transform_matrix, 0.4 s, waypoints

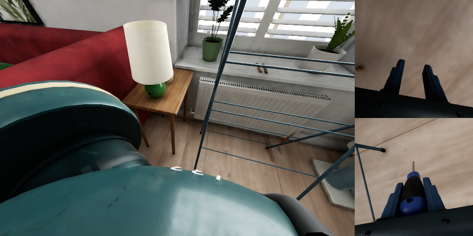R 342 -307 253, 30 -36 -88, -92 -36 -16, 32. L 111 366 101, 0 -1 -100, 71 -70 1, 32. Base. Head 42 48. Camera 88 53 989, 50 45 -74, 67 -74 0
right matrix: 0.264 -0.918 0.297 0.342 -0.858 -0.364 -0.362 -0.307 0.440 -0.160 -0.883 0.253; gripper: 0.032
left matrix: 0.704 0.710 0.005 0.111 0.710 -0.704 -0.006 0.366 -0.001 0.007 -1.000 0.101; gripper: 0.032
base: 0.000 0.000 0.000
head: 0.733 0.839

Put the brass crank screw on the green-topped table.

right matrix: 0.264 -0.918 0.298 0.342 -0.858 -0.364 -0.362 -0.307 0.441 -0.160 -0.883 0.252; gripper: 0.000
left matrix: 0.676 0.737 -0.032 -0.031 0.735 -0.676 -0.047 0.405 -0.056 0.008 -0.998 0.098
head: 0.730 0.838
